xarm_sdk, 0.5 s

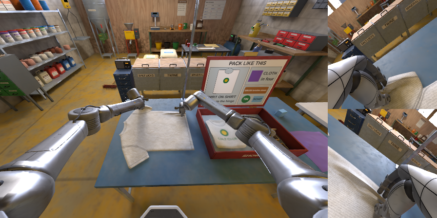R 780 -146 17, 3 1 -100, 100 3 3, 21, tips 15 31 134, 25 69 135, 6 68 135, -11 66 131. L 864 187 18, 2 -1 -100, -100 -2 -2, 17, tips 16 -32 134, 25 -65 136, 6 -66 135, -11 -66 131. Base. Head 0 42. Camera 140 0 648, 74 0 -67, 0 -100 0
right.set_servo_cartesian([779.5, -145.8, 17.3, 178.2, -0.3, 91.5])
right.set_gripper_position(172)
right.move_thumb(15.4, 31.3, 133.5)
right.move_index(24.5, 69.4, 135.2)
right.move_middle(6.3, 67.6, 135.0)
right.move_ring(-11.1, 66.3, 131.5)
left.set_servo_cartesian([863.9, 187.1, 17.6, -178.7, -0.3, -88.8])
left.set_gripper_position(139)
left.move_thumb(15.5, -32.3, 134.3)
left.move_index(24.8, -64.7, 135.9)
left.move_middle(6.3, -66.1, 135.4)
left.move_ring(-11.1, -66.2, 131.4)
base.move(0.0, 0.0, 0.0)
head.move(-0.1, 42.0)

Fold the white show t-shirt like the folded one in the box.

right.set_servo_cartesian([775.1, -145.9, 15.0, 178.2, -0.3, 91.4])
right.set_gripper_position(62)
right.move_thumb(16.5, 38.2, 134.0)
right.move_index(24.5, 61.7, 135.3)
right.move_middle(6.3, 59.8, 135.0)
right.move_ring(-11.1, 56.0, 131.5)
left.set_servo_cartesian([859.8, 187.6, 15.3, -178.9, -0.3, -88.7])
left.set_gripper_position(0)
left.move_thumb(17.1, -40.2, 134.3)
left.move_index(24.9, -52.5, 135.0)
left.move_middle(6.3, -56.5, 135.5)
left.move_ring(-11.0, -56.5, 131.5)
base.move(-0.1, 0.1, 0.0)
